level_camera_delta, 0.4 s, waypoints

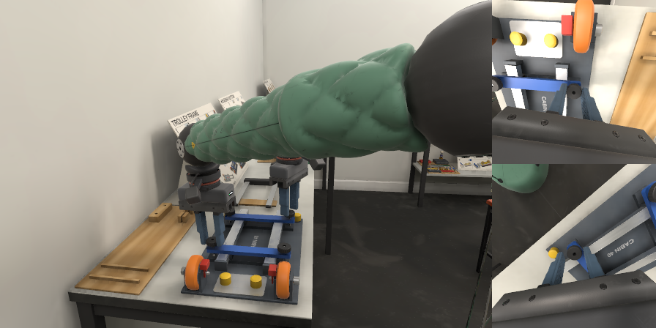R 98 353 782, 1 100 0, -59 0 -81, 36. L -85 362 653, 6 100 -2, -93 6 35, 27. Base. Camera 1218, -1 29 96, 100 3 0

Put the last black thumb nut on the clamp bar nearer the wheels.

R500500500 L501500499499500499515 B500500500
